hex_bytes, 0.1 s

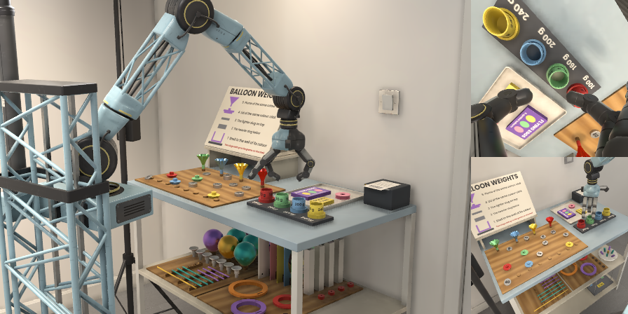R 177 473 1927, 0 100 0, -99 0 17, 53, tips 0 -39 161, 30 124 157, 0 37 164, -30 124 157. Camera 584, 0 20 98, 100 1 0

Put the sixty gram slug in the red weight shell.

7338BF7DA80D80184CA69800800800800800800800800800800800800
